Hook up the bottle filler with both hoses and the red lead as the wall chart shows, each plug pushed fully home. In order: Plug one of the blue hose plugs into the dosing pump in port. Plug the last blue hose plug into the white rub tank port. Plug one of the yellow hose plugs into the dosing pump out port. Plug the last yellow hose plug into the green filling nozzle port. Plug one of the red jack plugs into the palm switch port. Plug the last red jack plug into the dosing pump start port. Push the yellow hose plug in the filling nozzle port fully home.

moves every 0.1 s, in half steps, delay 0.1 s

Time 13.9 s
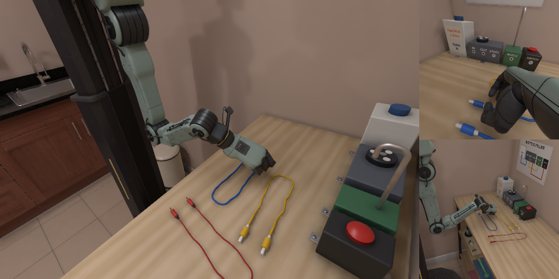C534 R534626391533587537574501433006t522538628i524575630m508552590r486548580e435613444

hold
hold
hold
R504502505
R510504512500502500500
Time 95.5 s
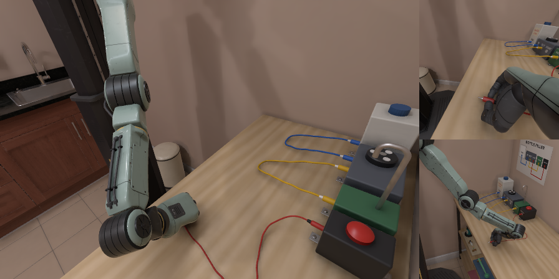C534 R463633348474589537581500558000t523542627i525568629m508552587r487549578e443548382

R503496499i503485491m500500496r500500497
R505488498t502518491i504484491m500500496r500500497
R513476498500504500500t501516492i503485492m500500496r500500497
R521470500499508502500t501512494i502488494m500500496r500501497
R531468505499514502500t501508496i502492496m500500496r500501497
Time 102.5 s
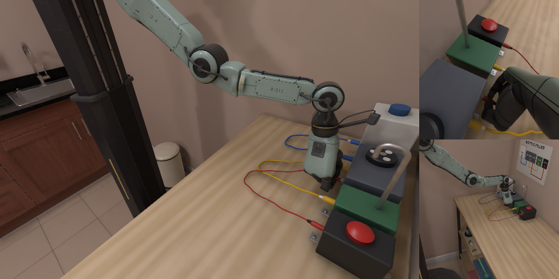C534 R585622364550584519440550438000t523543629i524567631m508554576r486552567e498540414

R504502497i504482488
R507500495
R509500491
R510500490
R514498487
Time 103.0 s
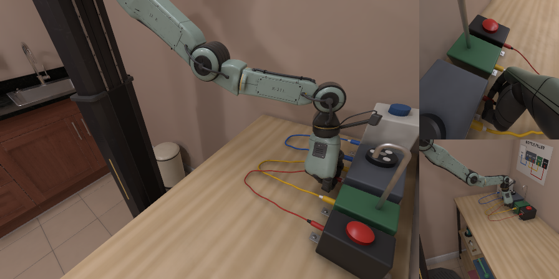C534 R586622364550584519440550438000t523543628i524567631m508554576r486552567e499538413

R517498486
R517498486
R514498487
R516498488t503518490i504481488
hold
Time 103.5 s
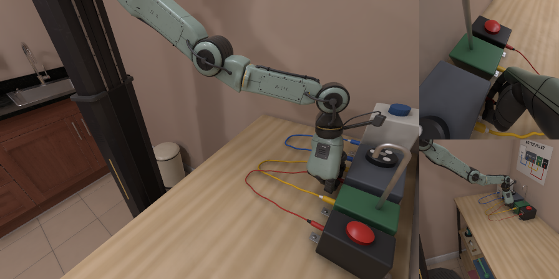C534 R587622363550584519440550438000t522543628i524567631m508554576r486552567e502535411

hold
hold
R505500498
R497498505
R495500504
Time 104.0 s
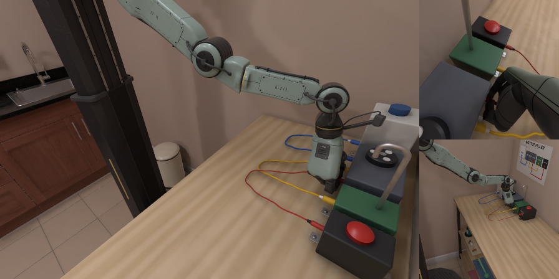C534 R587622362551584519440550438000t521543629i525567631m508554576r486552567e500537412

R498500504t503517490i503483489
Rt503514492i503485491m500500499r500500499
Rt502510495i502489494
R498500504t501507497i501492496
Rt500502499i501497499
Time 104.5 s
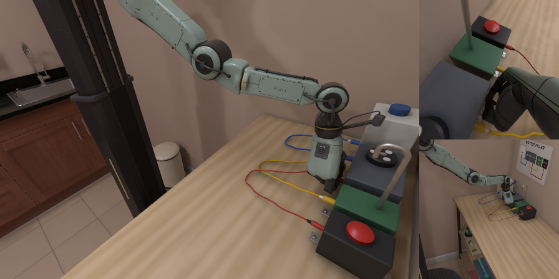C534 R587622363550584519440550438000t522543629i525567631m508554575r486552567e500538412

R499498502t499500500i500500499m500500501r500500501
R494492499t500499500i501501500
R486482497
R475472487498502499500t500499500i500501500
R465466477495506497500t500497500i499504500m500499503r500499502
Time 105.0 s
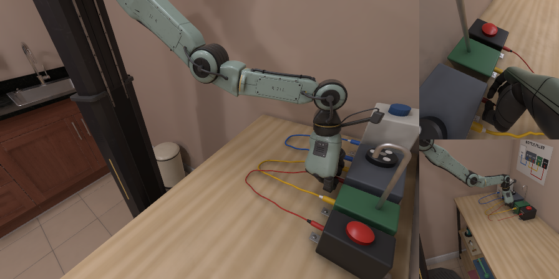C534 R584618362551584518440550438001t521542629i526569632m508554576r486552568e496542413

R453470461490510493500t500494500i498507499m500498508r500497507
R446478448487514491500t501496500i499505499m500498509r500497508
R446492444484516491500m500499508r500498508
R451508447484516491500m500500505r500499505
R467522460486512492500m500501504
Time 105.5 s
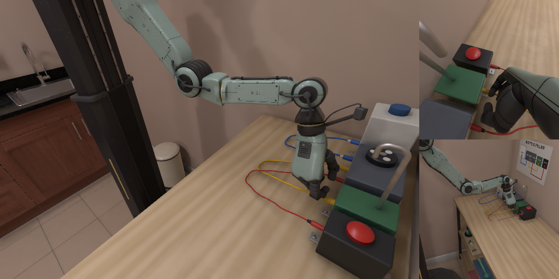C534 R571613348558581502436547440007t522537629i524575631m508552587r487548578e482552415

R485528476491508495500r500500502
R500528491495506497500
R510522498
R512518502
R512516502
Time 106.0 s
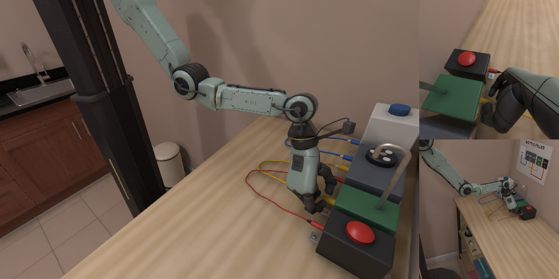C534 R571620344561579495435547440008t522537629i524575631m508553589r487548580e482552415

R508512502
R504506500
R502502501
hold
hold
hold
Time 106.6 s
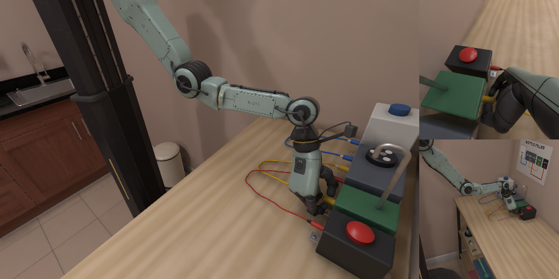C534 R572622344560580495434546440008t522537629i524575631m508553589r487548580e484551415

Rt500503500i500497500
Rt500505500i500495500
Ri500495500
Rt500503500i500499500
Rt500505497i501493497m500500499r500500498
Rt502513493i503486493m500499496r500500496
Rt502519489i504481488
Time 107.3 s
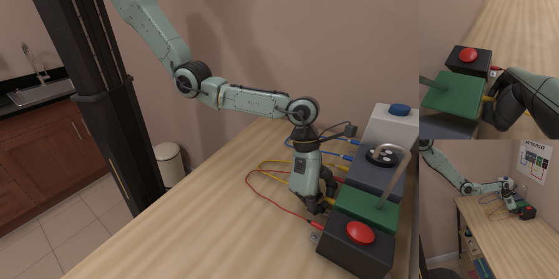C534 R572622344560580495434546440001t522542628i524570631m508553588r487549578e484551415

Ri504481489m500500496r500500496
R504500497m500500496r500500497
R505500496m500500496r500500497
R508500493m500500496r500501497
R510500490
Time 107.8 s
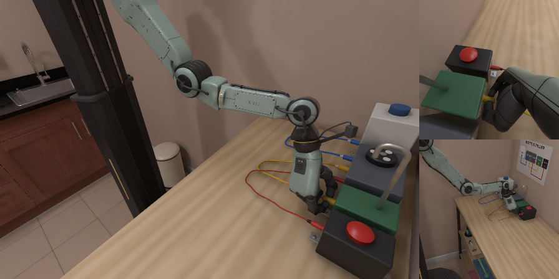C534 R572622344560580495434546441000t521542628i524570630m508552581r487549572e484551414

R513500489m500500496r500501497
R514500487
Rm500501497r500501497
hold
hold
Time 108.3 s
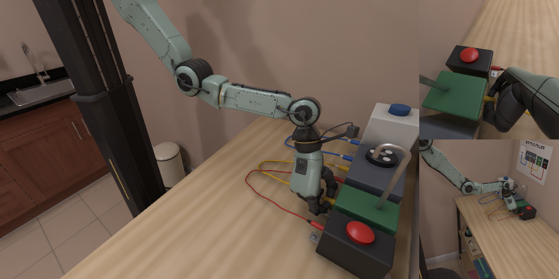C534 R573622344560580495434546441000t520542628i524570630m508553576r486551568e485550413

R504500497
R495500504
R494500506
hold
hold
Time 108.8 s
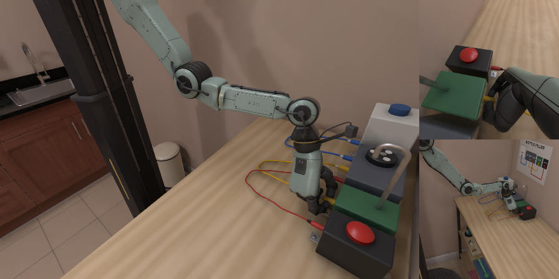C534 R572622344561579495434546440000t521542628i524569630m508553576r486551568e484552415

R499498502
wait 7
Rt503518490i504483490r500501499
Rt501509496i502491496r500501500
Rt500499500i500499500r500499500
Ri500501500r500499501
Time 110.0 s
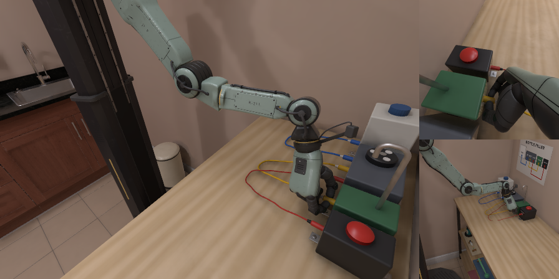C534 R572622344560580495434546441000t521542628i524569630m508553576r486551567e484551414

R498500504t500499500
Ri500500499
Rt500499499i500501499
Rt500496499i500503499
hold
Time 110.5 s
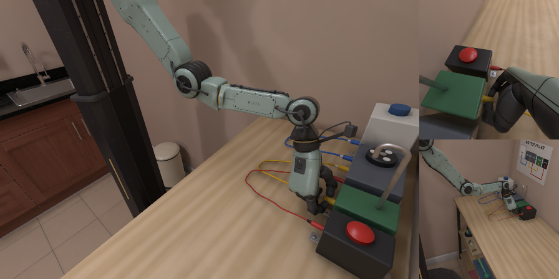C534 R572622345560580495434546440004t521539628i524572630m508553576r486550568e484552415

Rt500498500
Rt500501501i499501501m500499505r500499504
R496496498t501501501m500498508r500499506
R493488496m500498509r500498508
R487476500m499500507r500499507
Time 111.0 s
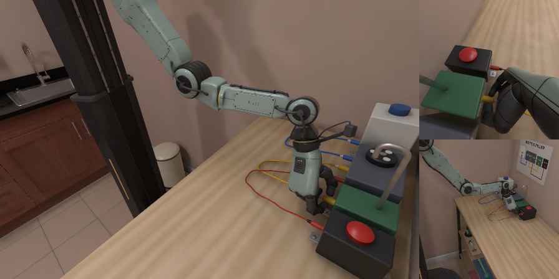C534 R571621345560580495434546441007t522537629i524575631m508552583r487549573e483552415

R481464506m499501505
R475452516m500501502
R472442531m500501502r500500501
R468438547r500500501
R469434558
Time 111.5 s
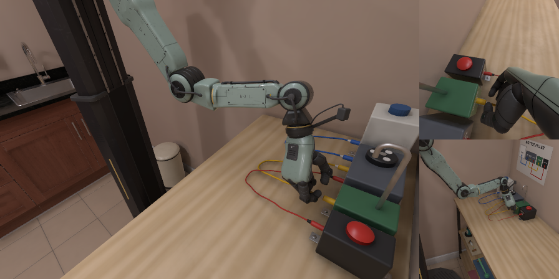C534 R565609349561579495434546441007t522537629i524575631m508552589r487548579e475559421

R471440559
R473450554
R480464541
R489478526
R495490513
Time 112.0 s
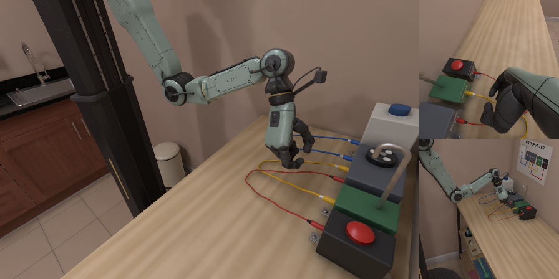C534 R557595363561579495434546440007t522537629i524575631m508553589r487548580e469563427

hold
R500500500
hold
hold
hold
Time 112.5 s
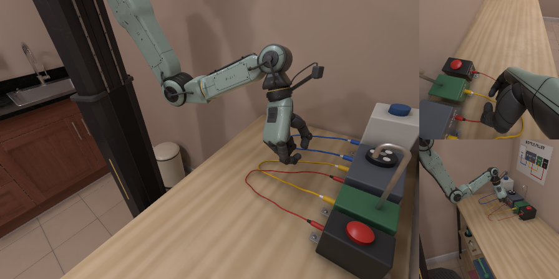C534 R557594364560580495434546440007t522537629i524575631m508553589r487548580e469563427

hold
hold
hold
hold
